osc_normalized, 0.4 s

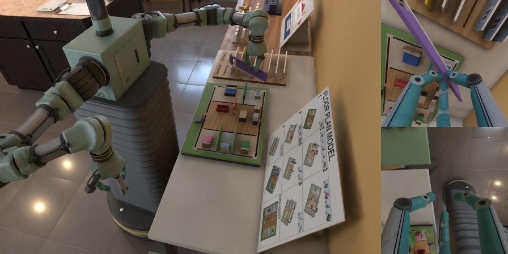R 280 -431 210, 0 0 -100, -91 42 1, 44, tips 0 -30 147, 26 15 147, -26 15 147. L 521 392 159, 2 3 -100, 50 86 4, 1, tips 0 10 145, 5 -6 143, -6 -6 143. Base. Camera 726 -774 928, -32 64 -70, 92 38 -8

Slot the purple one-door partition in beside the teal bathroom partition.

[0.000, -0.002, -0.001, 0.000, 0.000, 0.000, 0.39, 0.000, 0.000, 0.000, 0.000, 0.000, 0.000, 0.000, 0.000, 0.000, 0.001, -0.532, -0.025, -0.011, 0.011, 0.701, 0.70, 0.000, 0.000, 0.000, 0.000, 0.000, 0.000, 0.000, 0.000, 0.000, 0.000, 0.000, 0.000]
